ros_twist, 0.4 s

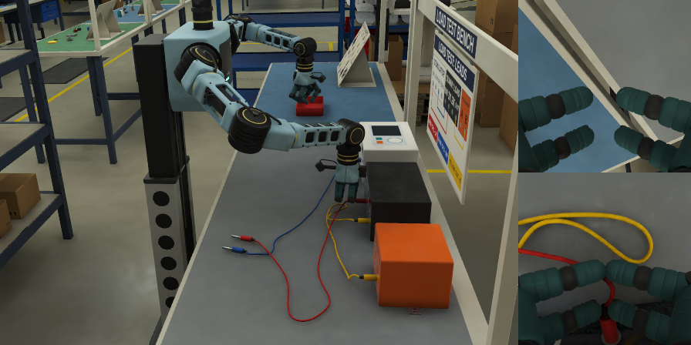R 492 -261 27, -1 0 -100, 16 99 0, 0, tips 19 -7 109, 19 8 108, -19 10 107, -19 -10 107. L 351 375 136, 0 0 -100, -59 -81 0, 16, tips 19 16 109, 19 -16 109, -19 -16 109, -19 16 109. Base. Camera 431 -1755 776, -12 91 -40, 99 11 -4

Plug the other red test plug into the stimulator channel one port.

right_twist: {linear: {x: -0.047, y: -0.037, z: 0.089}, angular: {x: 0.00, y: 0.00, z: 0.00}}
right_gripper: {position: 0.022}
right_thumb: {thumb_x: 0.000, thumb_y: -0.021, thumb_z: 0.001}
right_index: {index_x: 0.000, index_y: 0.019, index_z: 0.002}
right_middle: {middle_x: 0.000, middle_y: 0.015, middle_z: 0.002}
right_ring: {ring_x: 0.000, ring_y: -0.014, ring_z: 0.003}
left_twist: {linear: {x: -0.042, y: -0.233, z: -0.033}, angular: {x: 0.00, y: -0.01, z: 0.46}}
left_gripper: {position: 0.016}
left_thumb: {thumb_x: 0.000, thumb_y: 0.000, thumb_z: 0.000}
left_index: {index_x: 0.000, index_y: 0.000, index_z: 0.000}
left_middle: {middle_x: 0.000, middle_y: 0.000, middle_z: 0.000}
left_ring: {ring_x: 0.000, ring_y: 0.000, ring_z: 0.000}
cmd_vel: {linear: {x: -0.001, y: 0.000}, angular: {z: -0.002}}
